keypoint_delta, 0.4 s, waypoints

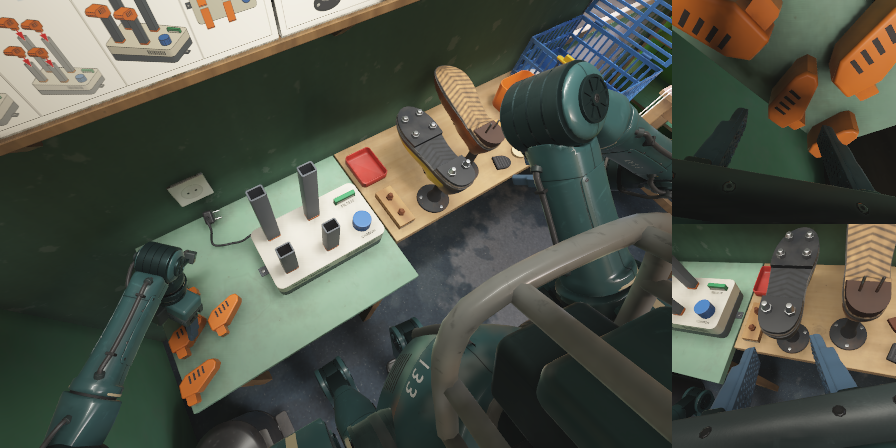R 394 538 379, -60 66 45, 61 1 80, 52. L -328 718 96, -18 91 -38, 91 1 -41, 71. Base. Camera 797, 1 90 43, 100 -2 0

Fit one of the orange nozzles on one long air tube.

R500500500500500500500499500 L496559485 B500500500
